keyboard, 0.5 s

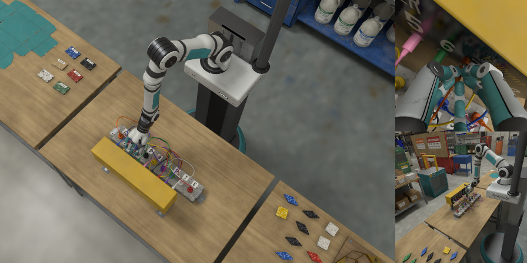R -234 1796 712, -40 75 -52, -62 20 76, 14, tips 0 -13 145, 11 -3 144, 6 10 144, -14 14 148, -20 -3 148. Base. Camera 1965, 5 90 42, 100 -6 0

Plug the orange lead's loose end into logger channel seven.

> f3 s1 x14 thumb 0 1 -1 index -1 0 0 middle 0 -1 0 ring 0 -1 0 little 1 0 0
